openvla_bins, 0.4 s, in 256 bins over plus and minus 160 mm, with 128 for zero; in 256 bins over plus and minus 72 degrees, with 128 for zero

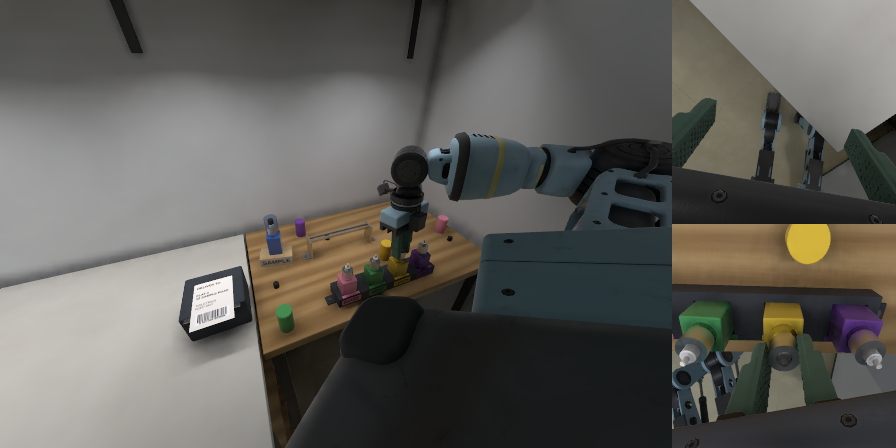R 159 64 551, 6 87 50, 79 -35 51, 24. L -330 175 77, 0 82 57, 54 -48 69, 110. Head -57 34. Camera 460, 0 -82 -57

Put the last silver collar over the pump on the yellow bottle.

128 129 130 128 136 134 1 128 128 128 128 128 128 255 128 128
